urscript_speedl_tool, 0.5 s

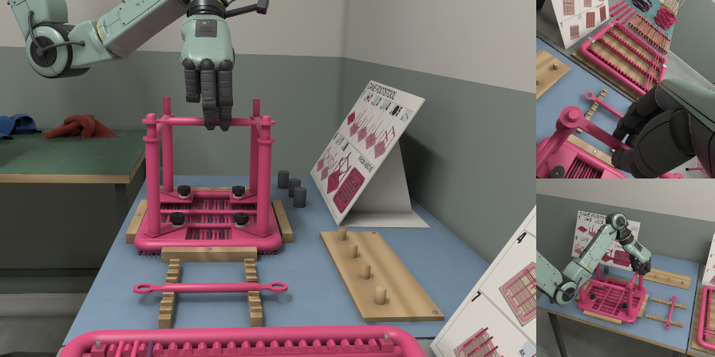R -79 135 864, 1 99 11, 5 11 -99, 9, tips 20 42 149, 31 70 150, 8 71 150, -13 51 67. Base. Camera 372, 1 27 96, 100 -3 0

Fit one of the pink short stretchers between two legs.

speedl(in_tool([-0.002, 0.005, 0.045, 0.00, 0.00, 0.00]), a=5)
rq_move(255)
set_thumb([0.000, 0.000, 0.000])
set_index([0.000, 0.000, 0.000])
set_middle([0.000, 0.000, 0.000])
set_ring([0.000, 0.000, 0.000])
set_base([0.000, 0.000, 0.000])
